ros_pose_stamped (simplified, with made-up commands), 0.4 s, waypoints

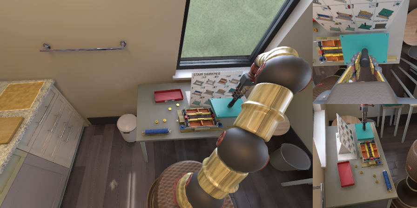R 465 -527 266, 0 1 -100, -21 -98 -1, 27. Base. Camera 48 165 951, 58 -16 -80, -27 -96 0
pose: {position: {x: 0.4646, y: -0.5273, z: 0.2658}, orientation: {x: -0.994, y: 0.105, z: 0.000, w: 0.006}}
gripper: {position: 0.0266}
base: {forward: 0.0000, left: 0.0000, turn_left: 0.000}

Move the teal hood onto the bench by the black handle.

pose: {position: {x: 0.4557, y: -0.6119, z: 0.2229}, orientation: {x: -0.994, y: 0.105, z: -0.002, w: 0.002}}
gripper: {position: 0.0159}
